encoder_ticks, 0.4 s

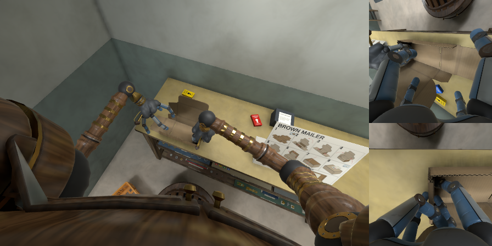R joints 42 37 -104 108 32 -94 34, 497 -7 34, 9 1 -100, 81 58 8, 0, tips 0 32 109, 29 -3 184, -3 29 183, -15 -2 182. L joints 89 36 -95 109 72 -93 -35, 516 240 130, -4 -59 -81, -56 68 -47, 166, tips 0 124 170, 61 0 185, 0 -62 185, -124 0 169. Torso joints 510. Base. Camera 98 17 917, 48 11 -87, 22 -98 0
2531,2473,865,3277,2406,980,2431,0,0,32,109,29,-3,184,-3,29,183,-15,-2,182,3059,2457,963,3291,2866,993,1652,166,0,124,170,61,0,185,0,-62,185,-124,0,169,510,0,0,2048

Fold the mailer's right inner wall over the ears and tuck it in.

2531,2470,859,3263,2403,991,2428,0,0,32,126,20,2,180,1,23,183,-6,3,176,3057,2458,965,3289,2867,993,1653,159,0,132,167,44,0,184,0,-46,185,-130,0,168,509,0,0,2048
